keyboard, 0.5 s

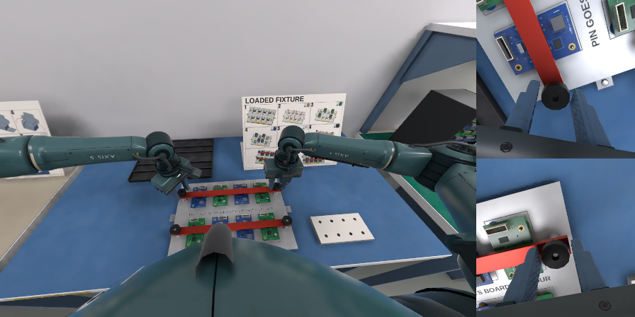R 140 473 327, 0 100 1, 100 0 6, 36. L -195 473 300, 0 100 0, -50 0 -87, 36. Base. Camera 537, 0 72 70, 100 0 0

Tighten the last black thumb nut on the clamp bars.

R> w1 q37 x36 L> q36 x36
